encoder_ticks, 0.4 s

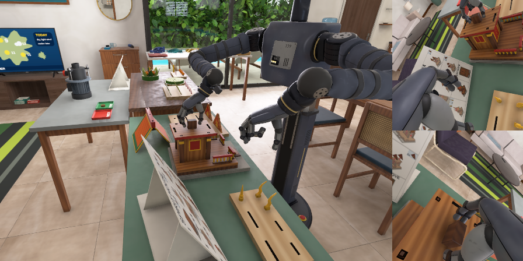R joints 72 27 -89 102 36 -89 95, 553 -76 208, -1 0 -100, 95 -30 -1, 56, tips 15 11 124, 24 82 126, 6 82 125, -10 42 59, -22 40 53. L joints 71 65 -69 88 107 -66 -46, 551 320 301, 0 0 -100, -45 89 0, 68, tips 15 -5 125, 24 -88 125, 6 -88 125, -10 -40 66, -22 -39 59. Torso joints 766. Base. Camera 1028 725 632, -47 -76 -44, -85 52 1
2863,2350,1034,3211,2459,1033,3128,56,15,11,124,24,82,126,6,82,125,-10,42,59,-22,40,53,2852,2783,1268,3049,3270,1292,1520,68,15,-5,125,24,-88,125,6,-88,125,-10,-40,66,-22,-39,59,766,0,0,2048

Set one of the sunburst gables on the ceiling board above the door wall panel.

2872,2352,1043,3218,2469,1022,3123,59,15,10,124,24,84,125,6,84,125,-10,41,64,-22,40,57,2852,2783,1268,3050,3270,1292,1520,68,15,-5,125,24,-89,125,6,-88,125,-10,-40,66,-21,-40,59,766,0,0,2048
